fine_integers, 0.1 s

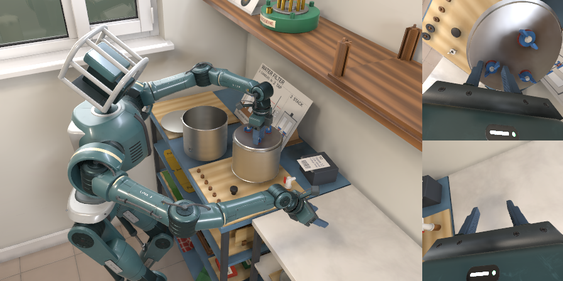R 755 -182 133, 72 25 -65, 33 -94 0, 60. L 561 154 205, 0 1 -100, 47 88 1, 41. Base. Camera 451 -1111 1108, -5 81 -59, 100 6 0
75453,-18189,13337,-26904,-4517,-12489,6045,56148,15357,20524,-7640,-30462,-101,4121,0,0,0

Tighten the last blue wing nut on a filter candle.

75461,-18200,13382,-26901,-4516,-12494,6045,56103,15300,20583,-7370,-30532,-102,4562,-6,-2,0
